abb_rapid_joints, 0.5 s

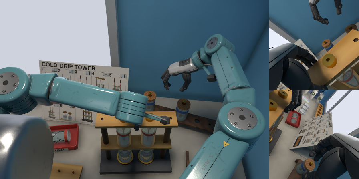R joints 106 41 -101 49 134 -81 -73, 586 -310 311, 0 0 -100, 21 98 0, 37, tips 15 21 124, 24 73 125, 6 73 125. L joints 111 -22 -94 75 70 -94 104, 425 -181 308, 0 0 -100, -99 -13 0, 53, tips 15 -13 124, 24 -81 125, 6 -81 125. Torso joints 332. Base. Camera 15 -220 894, 68 8 -73, 12 -99 1
T_ROB_R: MoveAbsJ [106.4,41.4,-100.5,48.6,133.5,-80.8,-73.2], vmax, fine, tool0;
T_ROB_R: g_MoveTo 36.5;
T_ROB_R: Set_thumb [15.1,21.2,124.2];
T_ROB_R: Set_index [23.8,72.9,125.3];
T_ROB_R: Set_middle [6.1,72.6,124.9];
T_ROB_L: MoveAbsJ [111.1,-22.1,-93.5,74.7,69.6,-93.6,103.7], vmax, fine, tool0;
T_ROB_L: g_MoveTo 52.8;
T_ROB_L: Set_thumb [15.2,-12.9,124.3];
T_ROB_L: Set_index [23.6,-80.8,125.4];
T_ROB_L: Set_middle [6.4,-80.5,125.1];
Set_torso [332.4];
Set_base [0.0,0.0,0.0];

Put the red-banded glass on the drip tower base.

T_ROB_R: MoveAbsJ [106.8,41.5,-100.5,48.8,133.5,-81.0,-72.9], vmax, fine, tool0;
T_ROB_R: Set_thumb [15.2,21.0,124.3];
T_ROB_R: Set_index [23.7,72.6,125.3];
T_ROB_R: Set_middle [6.1,72.8,125.0];
T_ROB_L: MoveAbsJ [108.1,-21.9,-92.7,75.3,66.4,-94.8,104.4], vmax, fine, tool0;
T_ROB_L: g_MoveTo 37.9;
T_ROB_L: Set_thumb [15.7,-31.0,121.4];
T_ROB_L: Set_index [22.8,-73.0,124.4];
T_ROB_L: Set_middle [5.8,-70.2,123.0];
Set_torso [329.8];
